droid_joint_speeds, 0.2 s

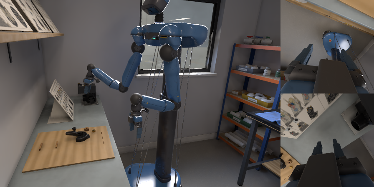R joints 31 13 112 0 -113 6, 464 -448 1047, 19 -12 -98, -60 -80 -2, 39. L joints 5 -20 131 0 -111 -4, 300 234 954, 0 0 -100, 0 -100 0, 94. Torso joints 789. Base. Camera 758 1171 1541, -44 -85 -30, -89 45 4

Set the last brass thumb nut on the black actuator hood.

[-0.49, -0.23, 0.11, 0.01, 0.00, -0.05, 0.59, 0.00, 0.00, 0.00, 0.00, 0.00, 0.00, 0.00, 0.000, 0.000, 0.000, 0.00]
